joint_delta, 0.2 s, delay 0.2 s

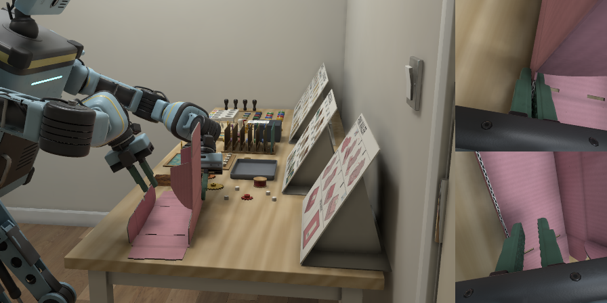R joints 107 24 -97 125 49 -86 9, 432 -31 102, 46 12 -88, 88 6 47, 18. L joints 84 38 -72 89 94 -57 -47, 542 95 38, 5 -64 -76, -100 -9 0, 3. Torso joints 412. Base. Camera 830 -1364 533, -14 96 -24, 99 15 0

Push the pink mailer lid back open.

R558400465451314409554491 L498499499498496504498498
